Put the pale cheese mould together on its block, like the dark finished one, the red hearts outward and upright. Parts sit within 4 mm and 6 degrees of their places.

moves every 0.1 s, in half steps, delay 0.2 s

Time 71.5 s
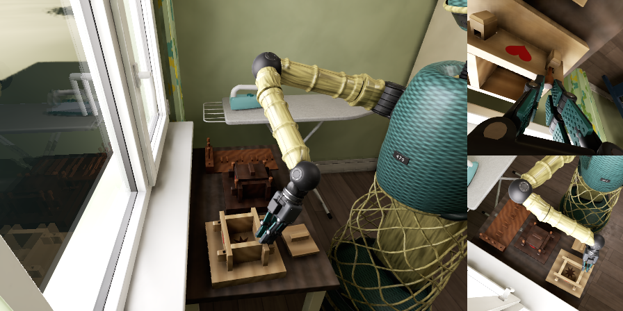C533 R526667387454587480537498407015e534571508

hold
R500496500
R500484500e501498506
R500468503
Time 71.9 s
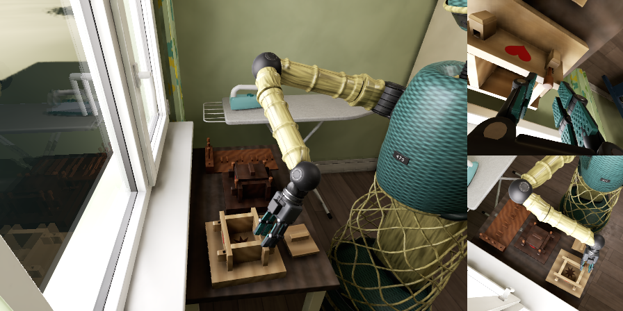C533 R526667387454587480537498407040e534571508

R495460516
R488458533
R476466559
R466480582500502500500e513494590
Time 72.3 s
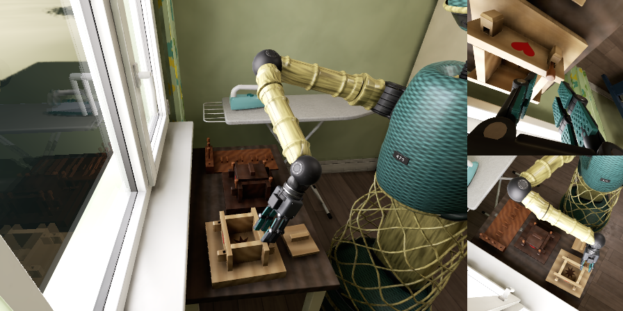C533 R525661389454587480537498407040e535568511

R462490594500504500500e516504599
R462496597500504500500e520506597
R461498596500506500500e523504592
R461500596503508500500e524508591
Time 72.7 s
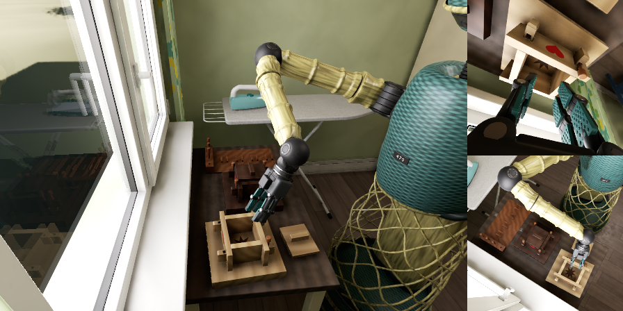C533 R519656405454586480536498407040e538566529

R462502594503506500500e527512588
R461502596500506500500e532510587
R462500597500508500500e535512586
R462500597503508500500e536516582
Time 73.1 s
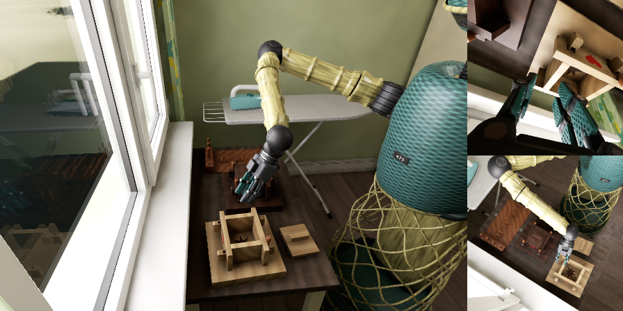C533 R510656427453587483532499405040e543568550

R461500596503506500500e540514580
R461500596502506501500e542516577
R462500597502508501500e544518575
R462500597501508498500e544520571
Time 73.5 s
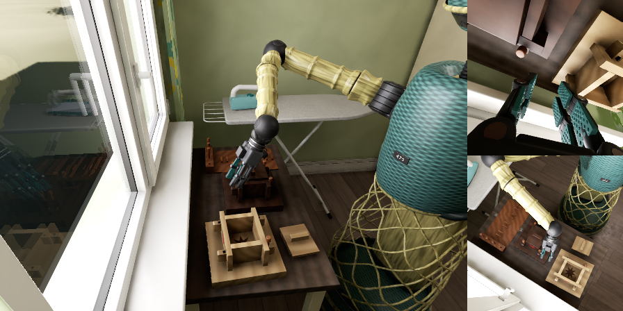C533 R501657448453587486527499404040e552571569

R464500595501508498500e545520566
R462500597502508501500e546522562
R462500597502506501500
R464500595501506498500
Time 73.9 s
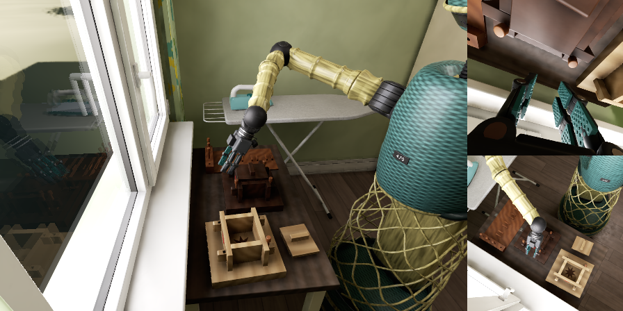C533 R493657470452587489522499402040e562575585

R461500596503508500500
R461500596502508501500
R462500597502506501500e545530546
R462500597500506500500
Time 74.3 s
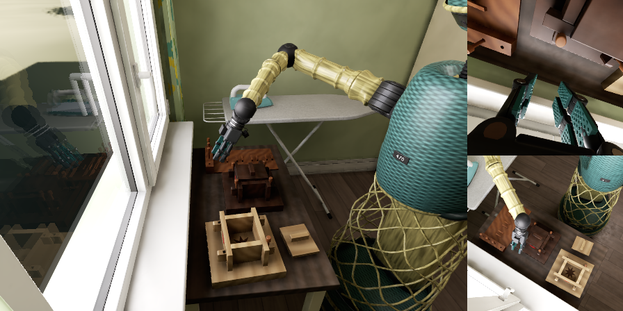C533 R485657492452587492517500401040e572580597

R461502596500508500500
R462504594502506501500
R464518591503504500500
R466532585502504501500
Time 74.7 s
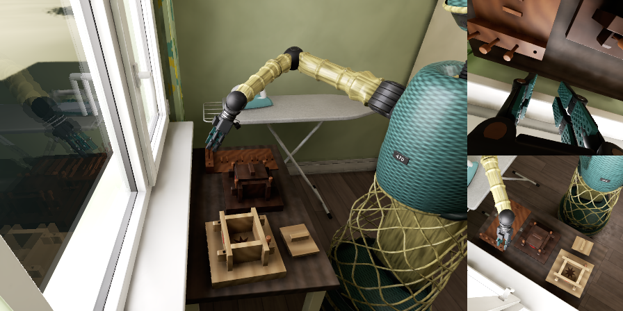C533 R476657514452587494512499401040e581585607

R474552561502504501500
R486566535
R494558511
R500540500
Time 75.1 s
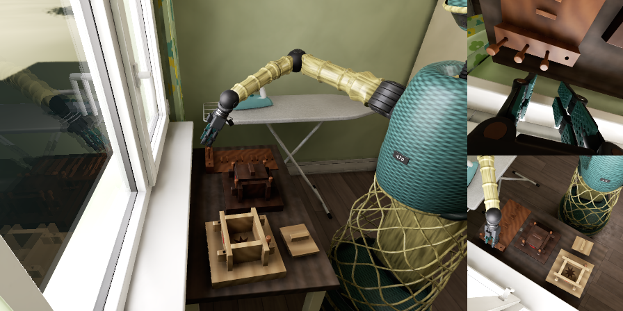C533 R469665532452588496510500400040e586589610

R502520497
hold
hold
hold
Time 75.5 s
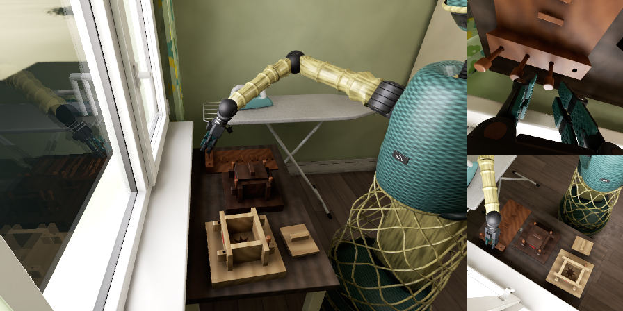C533 R468675534452588496509501400040e585590610

R502500501500500500460
hold
hold
hold
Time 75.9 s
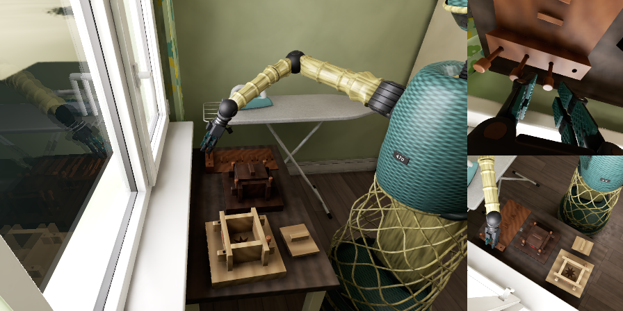C533 R468675534452587496509501400035e585590610

R500494497
R500482497
R501464498
R502444497
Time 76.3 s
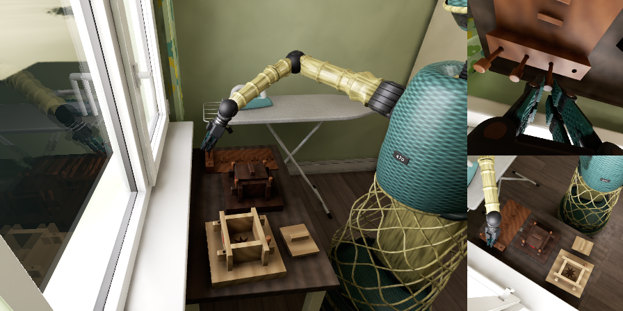C533 R468675534452588496509501400015e585590610

R504432488
R507438460e492492494
R509454432e474484481
R512470411e459468464
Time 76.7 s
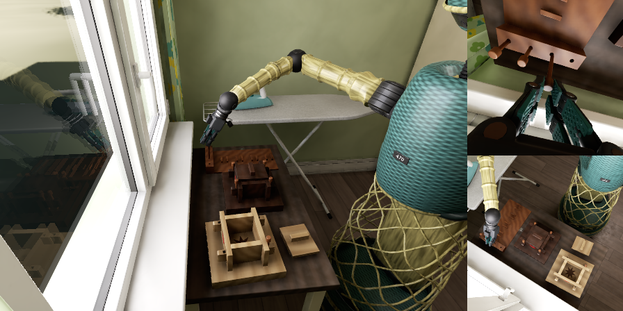C533 R469664533451587496509501400014e587589611

R516476399e454466458
R518478393500498500500e449470452
R518482393e448468449
R518488393498498499500e448468443
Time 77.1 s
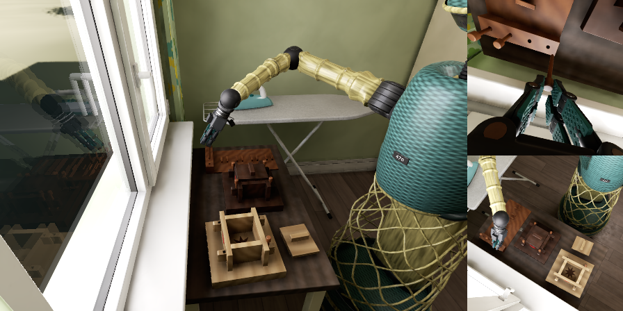C533 R471656515451587497509501400014e579584604

R516486392e449470442
R518484393500498500500e450470437
R518486393500496500500e450472433
R515486394e451472428
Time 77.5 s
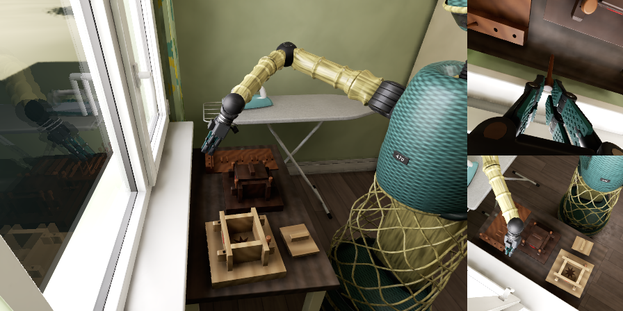C533 R474652491452588495510500401014e567576592

R515486394e452472424
R516484392499498502500e455476424
R518484393e459474422
R518486393500498500500e461474418
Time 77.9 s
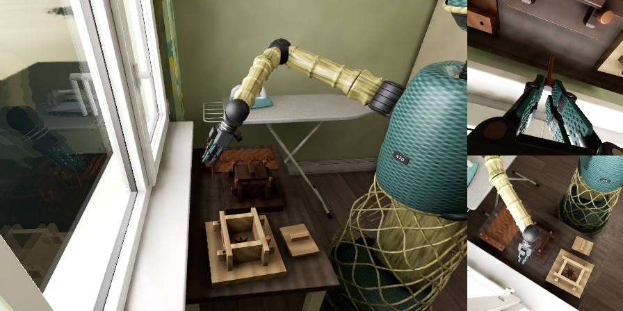C533 R478649467452588495512501401015e556570575

R516486392500498500500e462480414
R515486394e465486414
R516484392499498502500
R516484395
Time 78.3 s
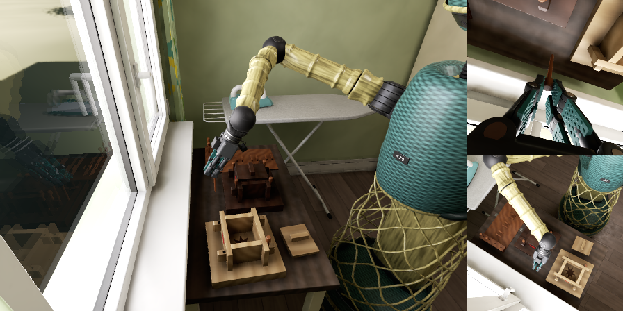C533 R481646444451587494513501401015e547565557

R516486395500498500500
R515486394500496500500
R518486393e483494410
R518488393e484502408
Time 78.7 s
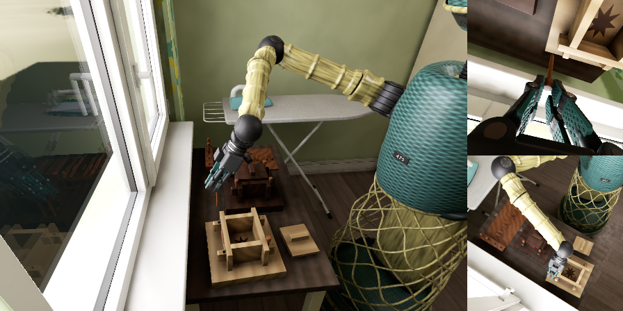C533 R484643420451587494514501401015e541561536

R516490395
R516498399
R515508406499498502500
R511520436
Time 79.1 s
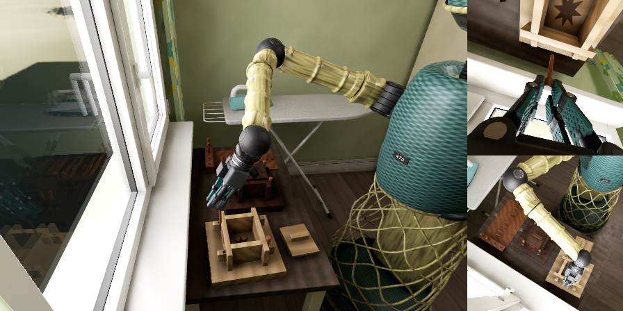C533 R488641397452587493515501401015e537560515

R506526469
R502518491
hold
hold
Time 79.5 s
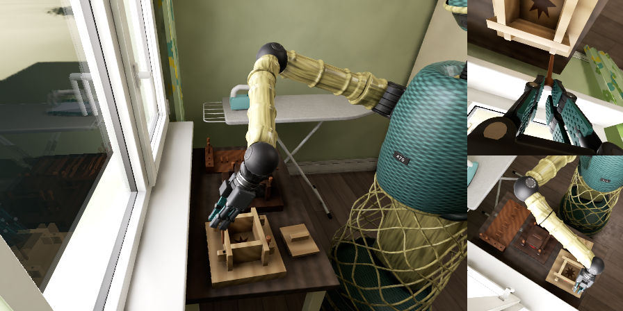C533 R490644382451587493516501401015e536561500

hold
R502510501
R503522502498500499500
R503526502
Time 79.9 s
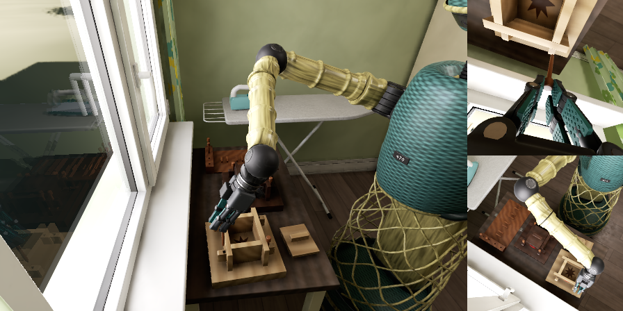C533 R490645382451587492516500401014e536562500

R502524501
R502520501
R503516500
R500516500
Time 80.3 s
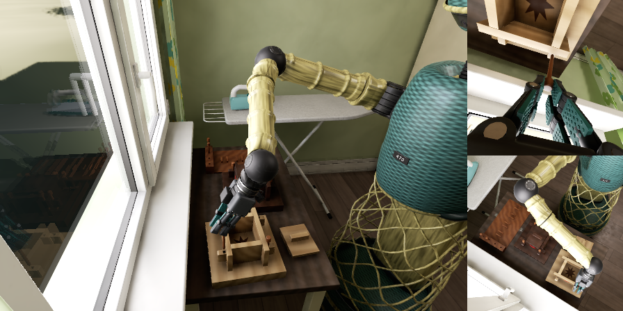C533 R490650382451587492516499401015e536564500

R500518500e495516496
R500526500e495518496
R500534500e495520494
R501538498500500500500e495522494
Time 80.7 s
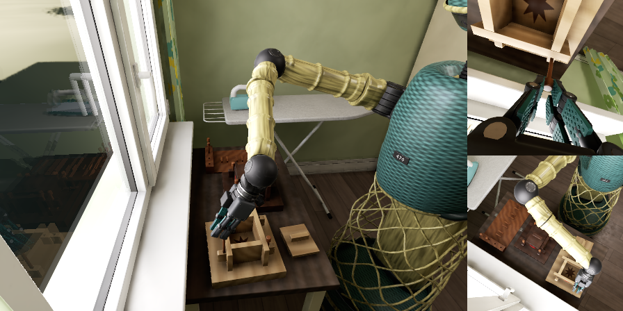C533 R491654382451587492516500401015e535566500

R503538500
R503536500
R500530500
R500520500
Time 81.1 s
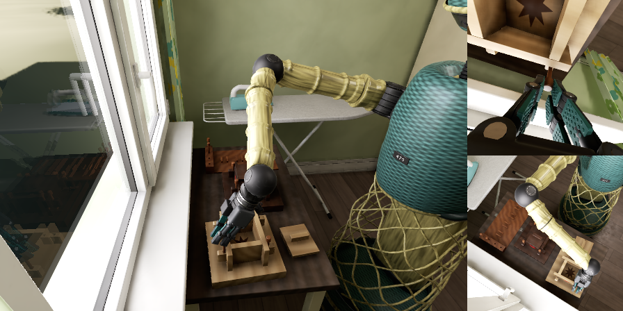C533 R491663382452587492516500401015e534571499

R502512501
hold
R501502498
hold
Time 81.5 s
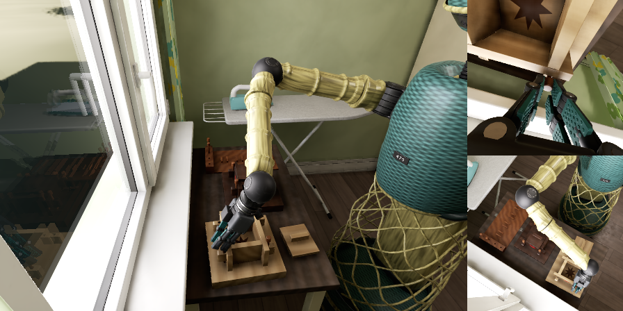C533 R491667382451587492516500401015e533573498

hold
R500498500500500500525
hold
hold
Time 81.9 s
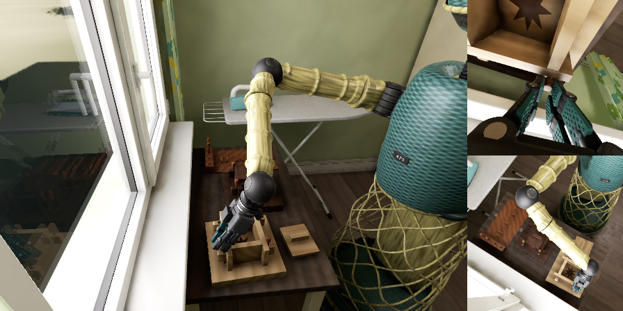C533 R491668382452587492516500401014e533573498

hold
R502498501
R502484501
R500468503
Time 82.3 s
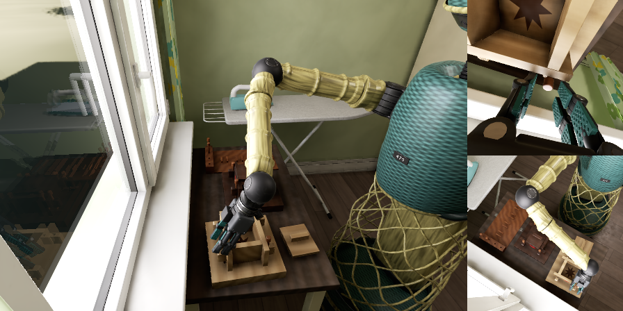C533 R491668382452587492516500401040e533573498

R498458513
R495456534
R490466563e504484565
R487478588e505490584
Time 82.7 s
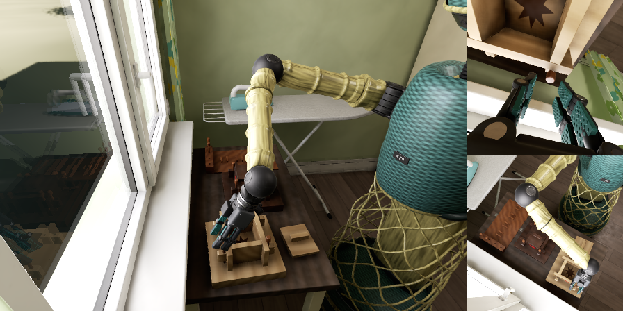C533 R491662383451587492516500401040e534570500

R484490598e508494593
R484496601e512494594
R486498599501502498500e514498591
R486498599e517502590
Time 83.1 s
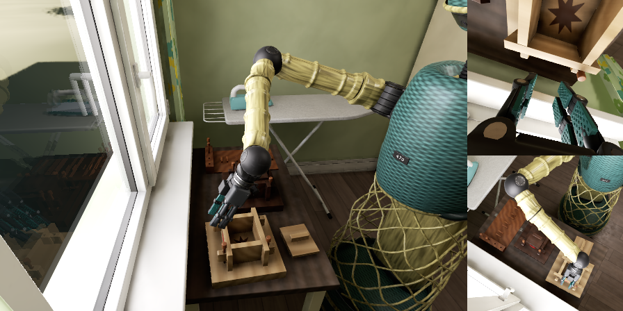C533 R488657401451587492516500401040e535567517

R484500601502502501500e520504590
R484500601e524504588
R484498601500502500500e528506589
R486500602501502498500e531508588
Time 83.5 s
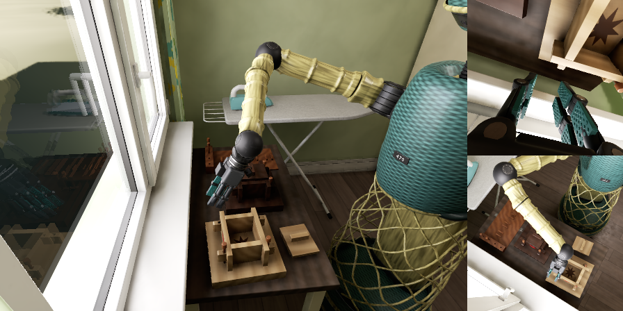C533 R485656423451587492515500401040e539567538

R486500602501502498500e534510585
R486500599e536510582
R486500599500502500500e540512583
R486500602e543516580
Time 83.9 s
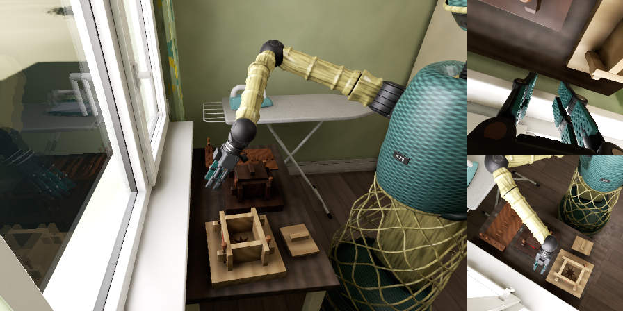C533 R481656446452587493514500401040e546568558

R486498602503502500500e544518578
R486498602503504500500e546516575
R487500600e549518572
R486500599e552522571
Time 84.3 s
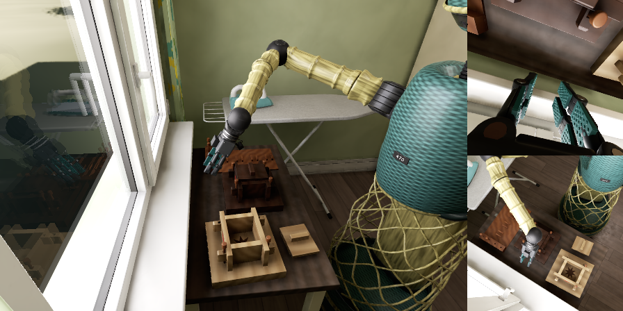C533 R478656469452587494513500401040e556572576

R484498601500502500500e552524567
R486500602e552526561
R487500600e551528556
R486498599503502500500e550528553
